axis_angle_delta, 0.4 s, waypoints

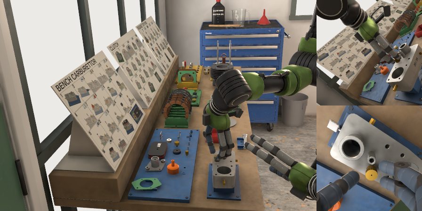R 468 -35 86, 0 0 -100, -45 89 0, 25, tips 0 -21 145, 12 21 147, -12 21 146. L 380 136 163, 56 -83 6, -51 -40 -76, 126, tips 0 75 145, 12 -74 147, -12 -74 147. Base. Camera 622 869 608, 1 -93 -37, -100 1 -6

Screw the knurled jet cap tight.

right position: 0.0 0.0 -0.8; rotation: -0.01 -0.18 0.98 1.2; gripper: 2.6; thumb: 0.0 -0.1 0.0; index: 0.0 0.0 0.0; middle: 0.0 0.0 0.0
left position: 0.0 0.0 0.0
base: 0.0 0.0 0.0
